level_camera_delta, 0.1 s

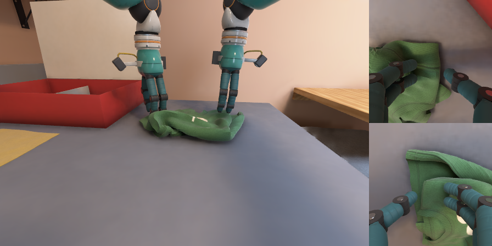R 109 120 436, -6 100 0, -13 -1 -99, 37, tips 0 -28 146, 12 27 147, -12 27 147. L -86 129 420, 0 100 0, -50 0 86, 38, tips 0 28 146, 12 -27 147, -12 -27 147. Base. Head 8 22. Camera 966, 0 37 93, 100 0 0

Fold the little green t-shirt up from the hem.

R500504500500500500501t500500500i500500500m500500500 L500504500500500500501t500499500i500500500m500500500 B500500500
